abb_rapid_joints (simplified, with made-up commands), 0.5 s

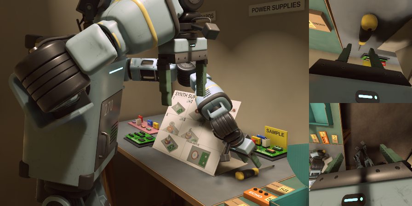R joints 125 67 -82 108 -70 115 -99, 368 -370 394, 0 0 -100, -57 -82 0, 110. L joints 101 1 -124 73 -116 74 123, 576 81 58, 48 38 -79, -63 78 0, 52. Torso joints 503. Base. Camera 409 -1051 518, -15 97 -20, 99 15 -5
T_ROB_R: MoveAbsJ [125.2,67.3,-82.3,108.3,-70.3,115.1,-99.1], v10, fine, tool0;
T_ROB_R: g_MoveTo 110.0;
T_ROB_L: MoveAbsJ [101.3,1.3,-123.8,72.8,-116.4,74.5,122.9], v10, fine, tool0;
T_ROB_L: g_MoveTo 52.3;
Set_torso [503.3];
Set_base [0.0,0.0,0.0];

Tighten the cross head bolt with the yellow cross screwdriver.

T_ROB_R: MoveAbsJ [125.2,67.2,-82.4,108.2,-70.3,115.1,-99.1], v10, fine, tool0;
T_ROB_L: MoveAbsJ [109.0,0.2,-117.7,75.0,-110.2,81.7,118.6], v200, fine, tool0;
Set_base [0.0,0.1,0.0];
